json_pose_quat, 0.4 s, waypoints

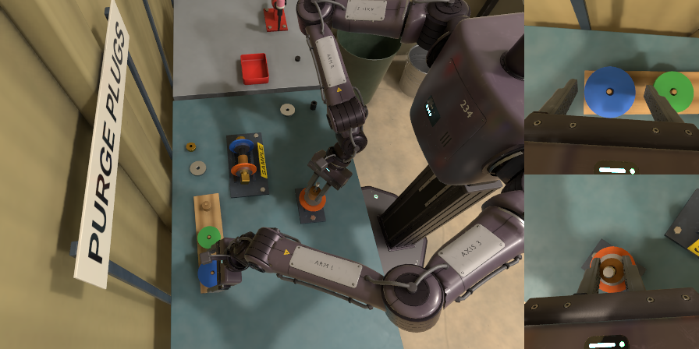R 386 7 905, 41 29 -86, 59 -81 1, 29. L 706 172 866, 54 -4 -84, -8 -100 0, 95. Base. Camera 615 379 1819, -9 -44 -89, -99 16 1
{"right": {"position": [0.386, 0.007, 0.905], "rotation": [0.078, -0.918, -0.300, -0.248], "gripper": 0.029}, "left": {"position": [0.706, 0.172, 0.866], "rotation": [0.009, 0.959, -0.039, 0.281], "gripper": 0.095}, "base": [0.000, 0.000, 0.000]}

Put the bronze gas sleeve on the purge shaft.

{"right": {"position": [0.386, 0.007, 0.894], "rotation": [0.079, -0.918, -0.300, -0.248], "gripper": 0.048}}
